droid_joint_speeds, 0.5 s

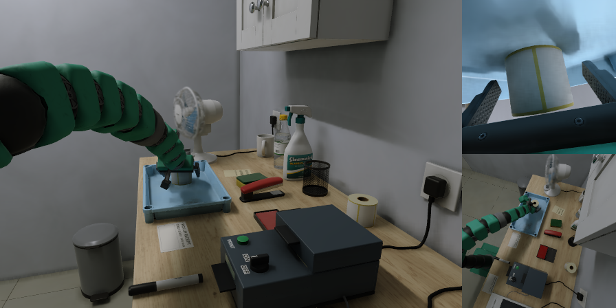R joints -2 25 -34 9 53 5 -44, 499 681 34, 22 74 -63, -96 29 0, 110. Torso joints 405. Camera 402 -339 400, 26 93 -28, 96 -27 -1

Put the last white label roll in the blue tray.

[0.07, -0.13, -0.06, 0.01, 0.44, 0.06, -0.12, 0.00, 0.000]
